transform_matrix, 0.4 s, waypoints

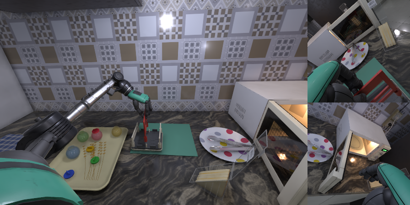R 428 -204 396, 0 0 -100, 100 0 0, 96, tips 15 -12 123, 21 106 124, 4 106 125, -13 107 122, -28 104 102. L 530 410 181, 6 -15 -99, -37 92 -16, 0, tips 16 -39 123, 21 -53 126, 5 -51 124, -13 -47 122, -27 -50 109. Base. Head 34 23. Camera 102 52 516, 74 52 -43, 56 -83 -3
right matrix: 0.000 1.000 0.004 0.428 1.000 0.000 0.005 -0.204 0.005 0.004 -1.000 0.396; gripper: 0.096; thumb: 0.015 -0.012 0.123; index: 0.021 0.106 0.124; middle: 0.004 0.106 0.125; ring: -0.013 0.107 0.122; little: -0.028 0.104 0.102
left matrix: -0.928 -0.367 0.060 0.530 -0.372 0.916 -0.151 0.410 0.001 -0.162 -0.987 0.181; gripper: 0.000; thumb: 0.016 -0.039 0.123; index: 0.021 -0.053 0.126; middle: 0.005 -0.051 0.124; ring: -0.013 -0.047 0.122; little: -0.027 -0.050 0.109
base: 0.000 0.000 0.000
head: 0.599 0.398

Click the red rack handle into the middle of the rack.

right matrix: 0.000 1.000 0.003 0.428 1.000 0.000 0.005 -0.204 0.005 0.003 -1.000 0.396
left matrix: -0.944 -0.325 0.049 0.530 -0.329 0.932 -0.152 0.410 0.004 -0.159 -0.987 0.172; thumb: 0.016 -0.069 0.108; index: 0.019 -0.030 0.114; middle: 0.005 -0.046 0.122; ring: -0.012 -0.043 0.119
